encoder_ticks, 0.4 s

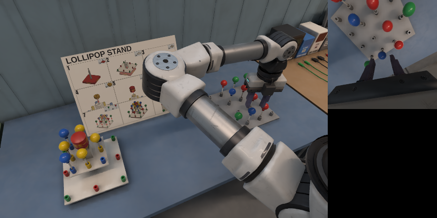R joints -12 101 89 120 80 86 -70, 519 -313 119, 0 1 -100, -60 -80 0, 42. Torso joints 614. Base. Camera 299 259 636, 56 -42 -72, -61 -79 -2
1911,3192,3055,3409,2957,3031,1250,42,614,0,0,2048

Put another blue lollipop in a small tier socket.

1911,3179,3078,3412,2980,3016,1248,39,614,0,0,2048
